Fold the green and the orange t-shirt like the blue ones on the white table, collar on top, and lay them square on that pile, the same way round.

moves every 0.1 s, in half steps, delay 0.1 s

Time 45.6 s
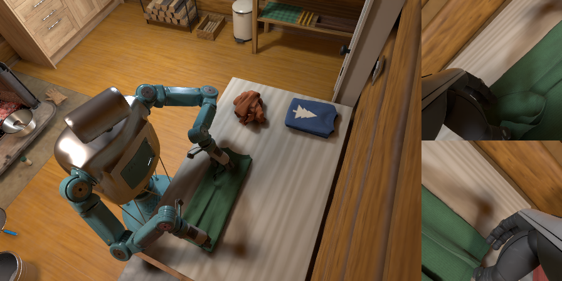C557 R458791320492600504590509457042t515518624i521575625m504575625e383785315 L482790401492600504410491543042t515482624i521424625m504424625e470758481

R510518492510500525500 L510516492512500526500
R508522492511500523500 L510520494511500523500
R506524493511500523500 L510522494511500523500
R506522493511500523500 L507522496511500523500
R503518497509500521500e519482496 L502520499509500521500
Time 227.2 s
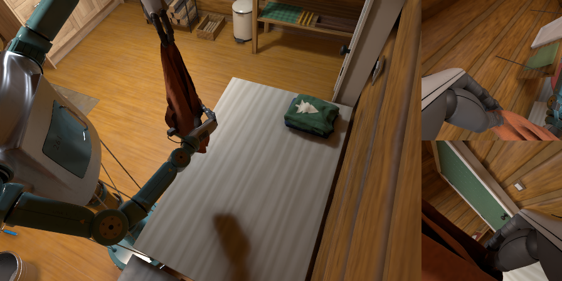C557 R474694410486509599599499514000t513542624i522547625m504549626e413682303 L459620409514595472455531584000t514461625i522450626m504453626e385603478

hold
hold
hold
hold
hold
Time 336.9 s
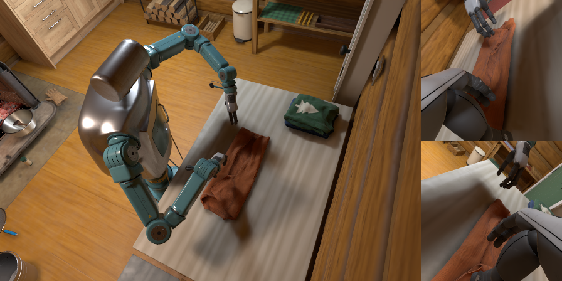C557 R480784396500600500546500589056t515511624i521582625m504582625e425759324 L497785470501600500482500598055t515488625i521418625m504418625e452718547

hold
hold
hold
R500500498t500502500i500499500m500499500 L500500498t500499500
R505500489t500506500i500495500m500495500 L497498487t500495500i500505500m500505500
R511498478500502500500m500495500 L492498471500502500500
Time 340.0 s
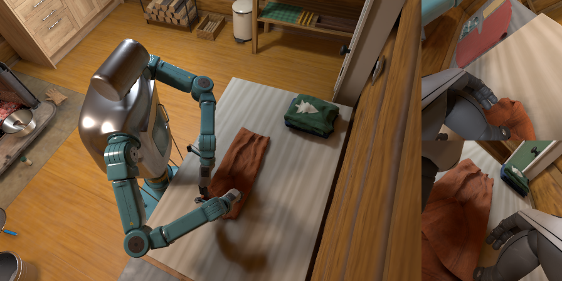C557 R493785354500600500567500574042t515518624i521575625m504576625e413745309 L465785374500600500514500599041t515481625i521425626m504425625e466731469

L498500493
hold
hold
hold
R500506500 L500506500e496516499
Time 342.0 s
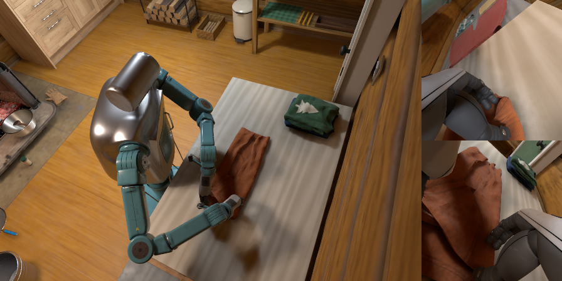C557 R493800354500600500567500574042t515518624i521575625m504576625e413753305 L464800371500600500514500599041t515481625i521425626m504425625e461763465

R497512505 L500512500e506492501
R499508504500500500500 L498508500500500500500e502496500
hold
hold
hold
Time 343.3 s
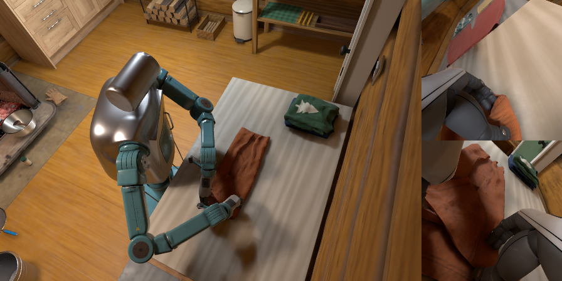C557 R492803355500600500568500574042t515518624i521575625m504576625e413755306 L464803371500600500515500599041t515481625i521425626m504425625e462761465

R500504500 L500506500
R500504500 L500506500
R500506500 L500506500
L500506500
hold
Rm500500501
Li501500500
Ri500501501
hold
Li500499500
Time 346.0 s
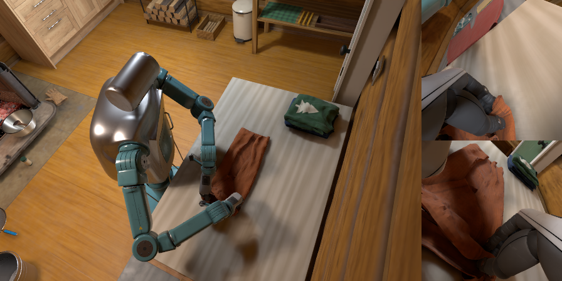C557 R495804357501600500568499574007t516532625i521553626m504555625e415758308 L464804374500600500515500599005t514466625i521446626m504446626e462763469

R502506500t499504499m500495500 L501506506t501492498i500506498m500504498
Ri500496499m500495500 L501508504t503477492i498515494m500509495
Rt500511497i499497499m500498499 Lt505464484i497521490m501513493
Rt501525491i498488494m500495496 Lt506460480i497524487m501515492
R500508498t503538484i497480490m501491494
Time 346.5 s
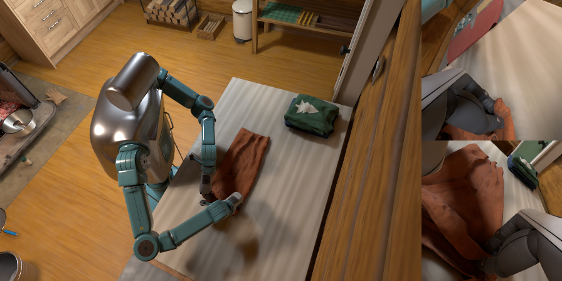C557 R495804358500600500568500574003t516531626i522550625m504550626e416758308 L464804375500600500515500599000t513464625i520451625m504448626e463763469

Rt504542480i498478488m501489494
hold
hold
hold
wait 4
R501496502 L501498504
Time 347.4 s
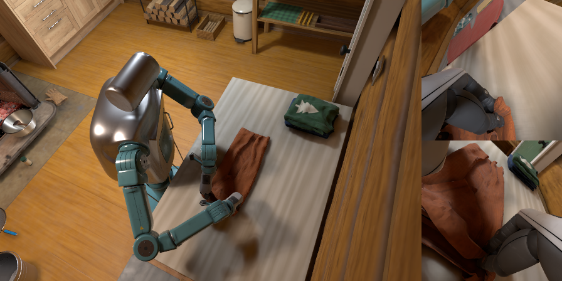C557 R495804358500600500568500574000t516534625i521549625m506549625e416758308 L464804375500600500515500599000t514463625i522450626m507448626e463763470

R502486507498500501500 L505486505500500502500e514486510
R503470511496498501500 L511472507497498503500e523472514
R504458515496498501500t504540480 L512460509495498503500e528464519
R508450518495498503500 L511452513493498502500e529460525
R509450523495498503500 L514450518493498504500e530460530
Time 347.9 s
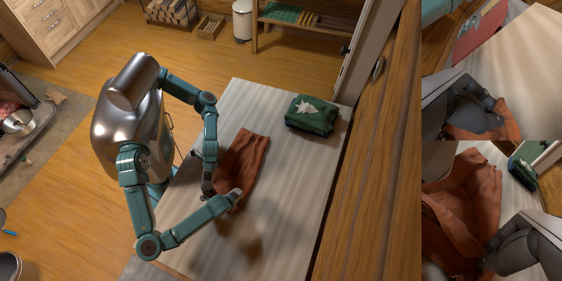C557 R496797360499600497567503574000t516534625i521550625m506549625e419758308 L466797377499600498514503599000t514463625i522450626m507448626e467758472

R512450528495498503500 L515448522493498504500e529458534
R515450530495498503500 L516450527495498505500e528456538
R519450533493498504500 L517452531495498505500e527450541
R520452536 L519454533493498504500e522458544
R520454538495500503500 L518454535493498504500
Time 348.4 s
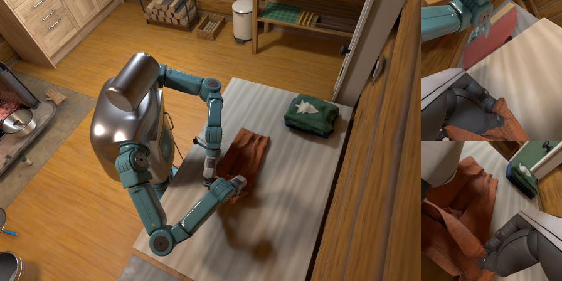C557 R500784368496600492565509575000t516534625i521550625m506549625e431758313 L470784383495600491512509599000t515463625i522450626m507449626e474746481

R519458540493498502500 L520458538493498504500
R523464542493498502500 L521464540493498504500
R525470543495498505500 L521468542493498504500
R524472545495498505500 L523472542493498504500
R526474547493498502500 L524476545493498504500
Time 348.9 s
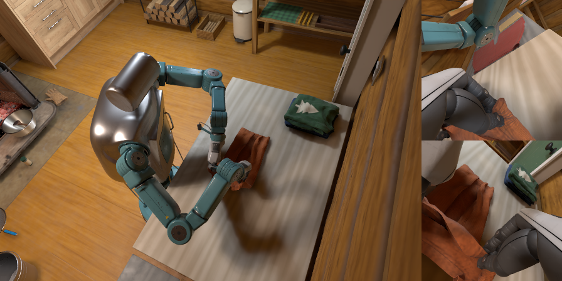C557 R505774379493599487564515575000t516534625i521550625m506549625e447757322 L475774394492598484509516598000t515463625i522450626m507449626e477743494

R527478550493500502500 L525476549492498506500
R527480552493500502500 L527478552492498506500
R528482554493498502500 L529484552493498504500
R528488554493498502500 L529488552493498504500
R528494554493498504500 L529494552490498506500
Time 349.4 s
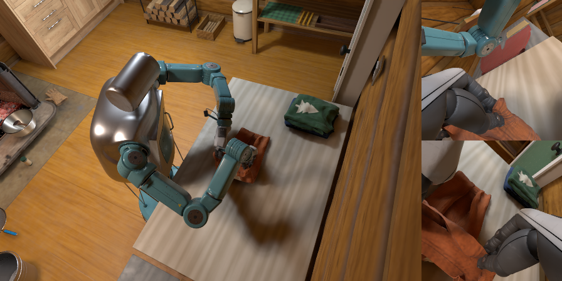C557 R512768392490598480563521575000t516534625i521550625m506549625e461753335 L482768406488597477506524597000t515463625i522450626m507449626e475744507

R527500552493498504500 L527500550490498506500
R527506552493498502500 L527506550493498504500e483510543
R529512552493498502500 L527512552493498504500e481510543
R528516554495498503500 L529516552493498504500
R528520554495498503500 L527520552492498506500
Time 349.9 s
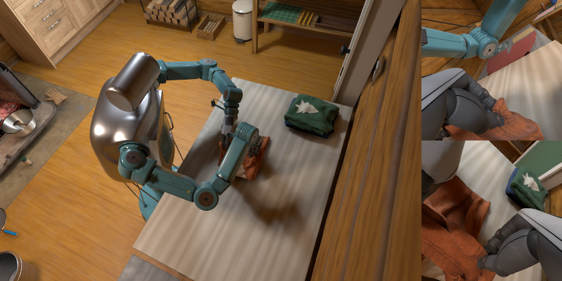C557 R519769405487596473561529574000t516534625i521549625m506549625e471749350 L489769420484594469503532595000t515463625i522450626m507449626e471747519

R527522552493498502500 L525522549492498506500
R525524549493498502500 L525524549493498504500
R524526547493498502500e515482549 L524528547493498504500
R522530544493498504500e514476545 L523530542492498506500
R523534541493498502500e511480550 L521536540492498506500
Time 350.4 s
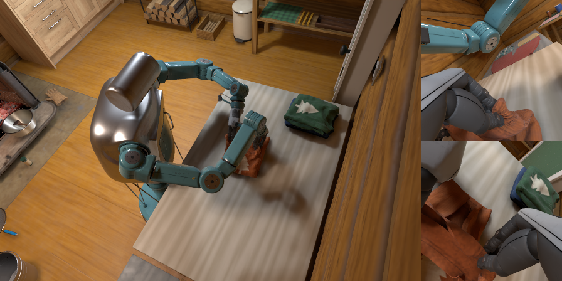C557 R526776419484593467558536573000t516534625i521549625m506549625e475745364 L496776432480590462500539592000t515462625i522450626m507449626e465753527

R523540541495498503500e505490555 L522540538493498504500
R521542540495498503500 L520544538493496504500
R520544538493498502500 L520544538493498504500
R519540533493498502500 L517540533493498504500
R516538528495500503500e499478555 L514536526493498504500
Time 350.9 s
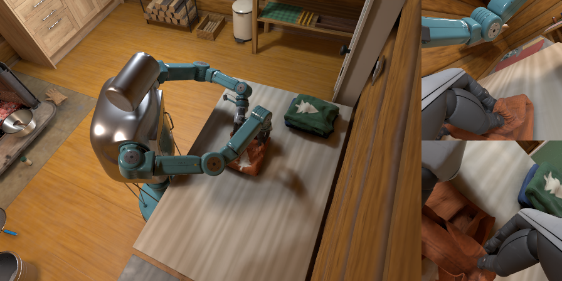C557 R531786429481590462555542572000t516534625i521549625m506549625e477742380 L501786442477586455496545589000t515462625i522450626m507448626e459759529

R513530522498500501500e499478545 L510530519
R509520514498500500500e500484533 L507522514498500501500
R504512509e500494518 L504512507
R501502502500500500500
R500500500
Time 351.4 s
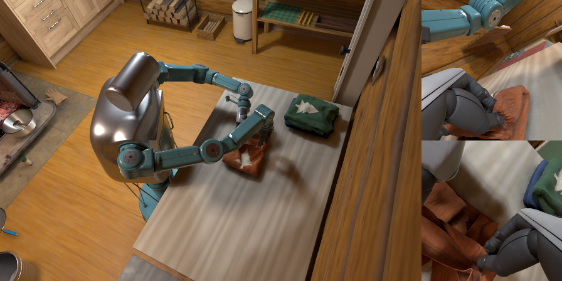C557 R534792433480589459555545571000t516534625i521549625m506549625e476737390 L503792446476584452495548587000t515462625i522450626m507448626e457762529

hold
hold
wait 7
R501500502t503537483i498480490m499492495 L501500502t505466483i497521489m498511493
R501500502502500500500t501516494i500499498m498507500 L503500505t502487494i499502498m498496498
R503500505504500499500t499489499i501524502m499524502 L502498507502498499500t501516500i500478501m498478500
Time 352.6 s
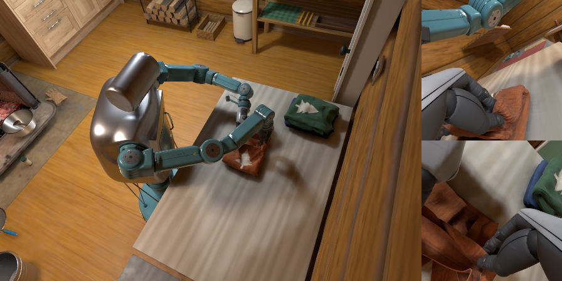C557 R534792433480589459555545571000t516534625i521550625m506549625e476737391 L503792446476584452495548588000t515462625i522449626m506449626e458762529

R503500505505500497500t499475499i500531500m498527501e502496490 L502498507t501530500i499472500m500473500
R501498506505500497500t499471500i499528499m499527500e503494486 L503500505505500497500t500531501i499476499m500479500
R501498504505500497500t500483500i499515498m499514499e504498484 L503500505505500497500t500517500i500484499m500486500
R501500502507500496500t500495500i500505499e505504479 L503498503507500496500t500505500i500493500m500493500
R500498500509500496500 L502498500509502496500
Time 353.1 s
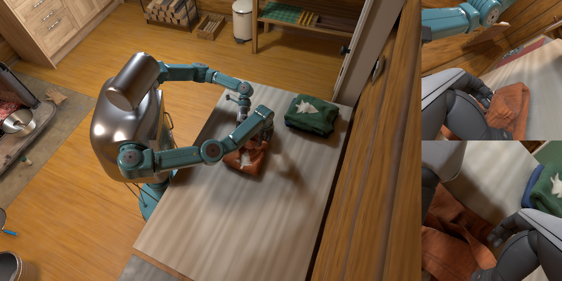C557 R534792434481591462555541572054t515512624i521581626m504581626e477737389 L504792448477586454495546589051t515488625i521422626m504422625e458761530

R498498500514500495500 L500496498514502493500i500499500
R497498497516500492500 L499496496519504490500
R496494493518500492500 L499494494522504487500
R494492492518500492500 L498492491522504487500
R494492492518500492500e497514444 L496490491521504489500
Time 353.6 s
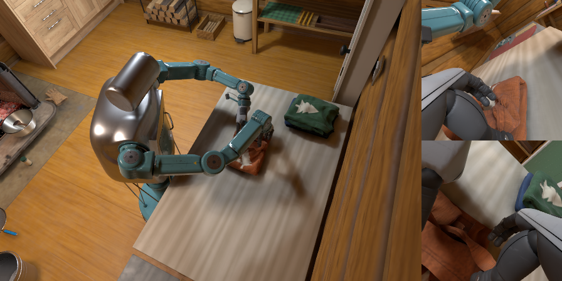C557 R534792435487595473557530576058t515510624i521583625m504583625e477741377 L504791448482592466499535594059t515490625i521417626m504417626e460757530

R494490490519500490500 L496490491519504488500
R493490488516500492500 L497490489519504488500e517472496
R492490490514500493500e489524462 L497490489517504490500
R496492493512500495500 L497492489514502493500
R496496493509500496500 L498494491510502494500
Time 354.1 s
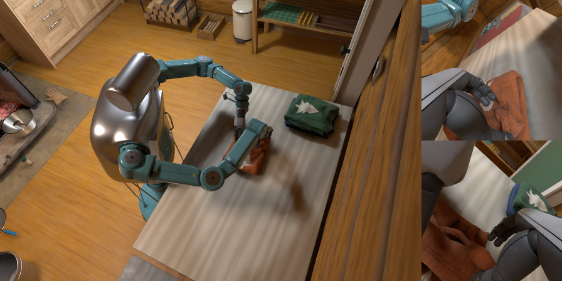C557 R532789433494599488559513580058t515510624i521583625m504583625e475745364 L504789446492598484505516599059t515490625i521416626m504417626e465750529

hold
hold
hold
hold
hold
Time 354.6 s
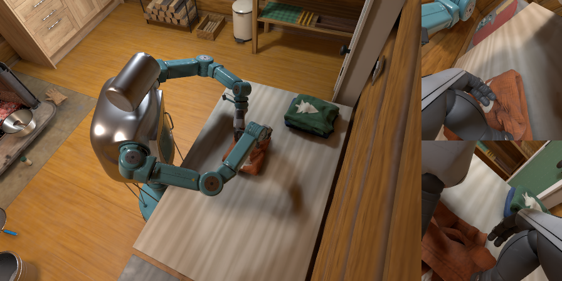C557 R532788432497600494559507580058t515510624i521583625m504583625e474747361 L504788445495599490507511599059t515490625i521416626m504417626e466749528

hold
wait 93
R505496497500498498500t500505500i500495500m500495500 L499498494502494500500t500505500i500495500m500494500
R510494494t500510499i500494500m500497500 L501496488504488501500t500511500i500489500m500489500
R515490489501496496500t500503500i500498500 L500496482504480499500
R520486486501494496500t500505500i500496500m500497500 L502496476504474499500
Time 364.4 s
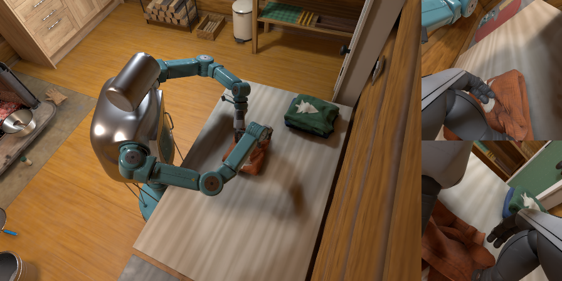C557 R533788431498600494559507581050t515515624i521579625m504580625e474747361 L504788444495599491503509600069t515495625i521411626m504411626e466749528

R523484483501494494500t500498500i500499500m500498500 L501496471506468499500
R523484483501494494500 L501496469506464499500
R523486483501494494500t500498500i500501500 L503496470507464498500
R521486482499494494500 L503498470507464498500
R518486484500494492500 L505498470506464499500
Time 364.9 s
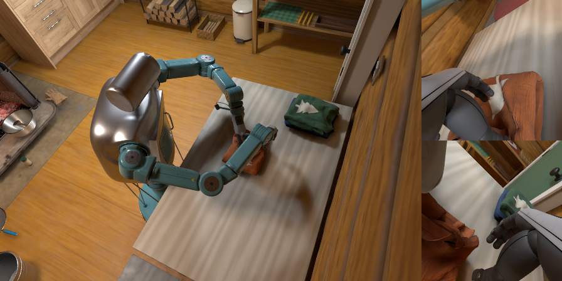C557 R539783427503600495554503584048t515515624i521578625m504578625e475745360 L504787436499600496471503596080t515501625i521406626m504406626e468747526

R518486486502494492500 L505500472506464499500
R518488486499494494500 L507502473504462499500e513494472
R516490485497496495500 L507504473502462499500
R516490485497498495500 L507508473500464500500
R516490485497498495500 L507514471500466500500
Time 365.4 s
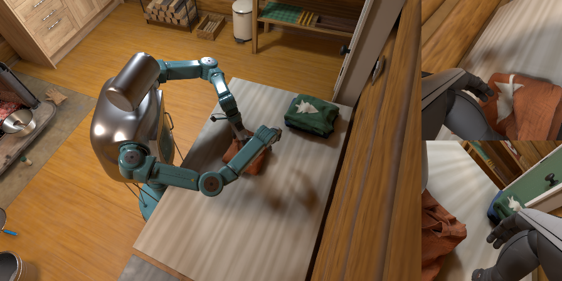C557 R544780423509599494550500587048t515515624i521578625m504578625e475743359 L506787429500600500441500581080t515501625i521406626m504406626e471746519

R514490485497498495500 L509518471500464500500
R512490486497498495500 L508520475500464500500
R509492488497498495500 L507520481500464500500
R508494492497498495500 L506522485500466500500
R505498495499498496500 L505524495500472498500
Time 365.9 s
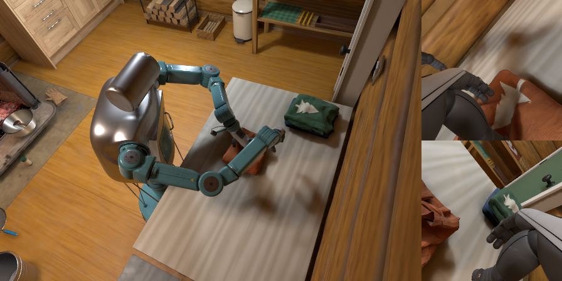C557 R547778419514599492548500588048t515515624i521578625m504578625e475741358 L508792423499600500418499558081t515501625i521406626m504406626e472750509

L505526503500480498500
L510526517500486500500
L515524524500490500500
L516516528
L515506530500498500500t500496500i500502500m500501500
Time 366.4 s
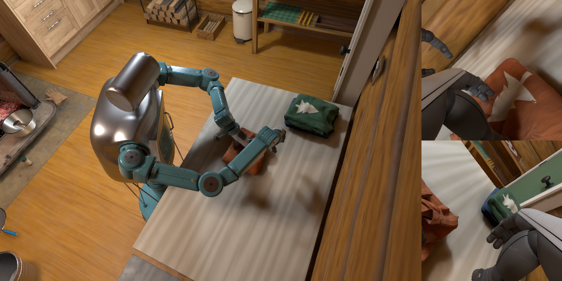C557 R548778419515599492548500588048t515515624i521578625m504578625e475741358 L511798426500600500410499545081t515501625i521406626m504406626e471754507

L517500533t500490501i500506501m500503500e497490528
L517500533t500484501i500509501m500506500
L519502533t500490500i500506500
L518502535t500498500i500502500
L518500537t500502499i500501499m500503499
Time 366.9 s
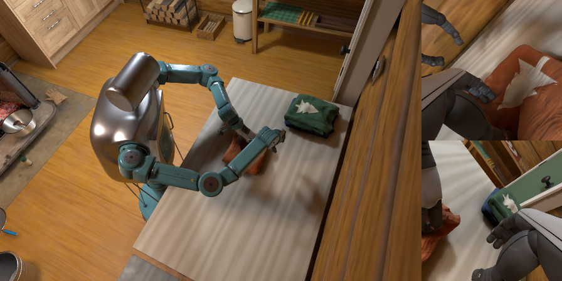C557 R548778419515599492548500588048t515515624i521578625m504578625e475741358 L515799434500600500410500544060t515487625i521414626m504411626e470753514

L520500538
L522500538t500502499i500500499m500502500
L520500538t500500499i500501500m500503501
L519500540
L519502540m500503500
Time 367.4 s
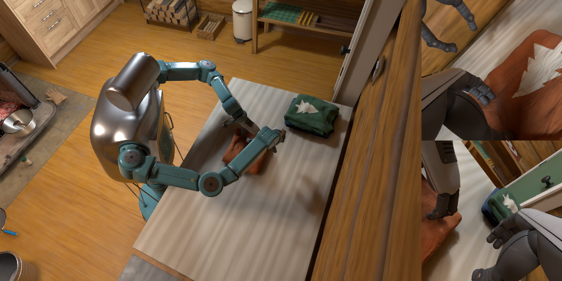C557 R548778419515599492548500588048t515515624i521578625m504578625e475741358 L520799444500600500410500544060t516490624i521415626m504415625e468752521

L520502538i500502500
L520500538t499503501i500499500m500498500
L520498538t499508501i500493500m500492500
L520498538t500510500i500489500m500489500e494486523
L520496538
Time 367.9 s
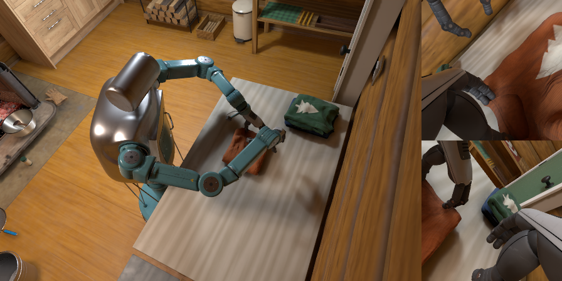C557 R548778419515599492548500588048t515515624i521578625m504578625e475741358 L526799454500600500410500544068t515495625i521412626m504412625e466751527

L518494537
L515490532500498500500t500502500
L511486529500494500500
L506476526500490500500
L502466527500486500500
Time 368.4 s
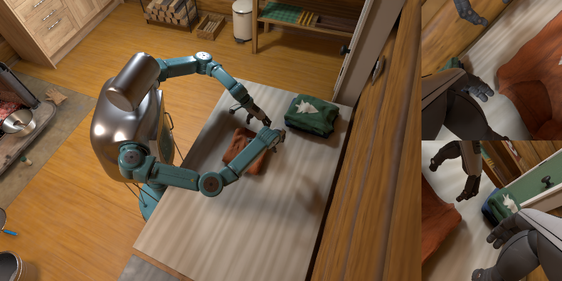C557 R548778419515599492548500588048t515515624i521578625m504578625e475741358 L529796463499600500409499542080t515501624i521406626m504406625e464748532

L498458524500486500500
L495458521500488500500
L492464515500492500500
L493472511500494500500
hold
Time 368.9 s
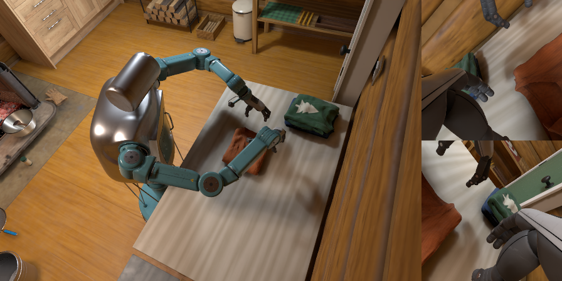C557 R548778419515599492548500588048t515515624i521578625m504578625e475741358 L529787468500600500406500533080t515501624i521406626m504406625e463744536

L500496502
hold
hold
R499500504500498500500 L495498495500494500500t500494500i500504500m500506500
R496502507500496502500 L490498491500488500500t500489500i500510500m500511500
R495504513501494504500 L482498488500482500500t500488500i500511500m500512500
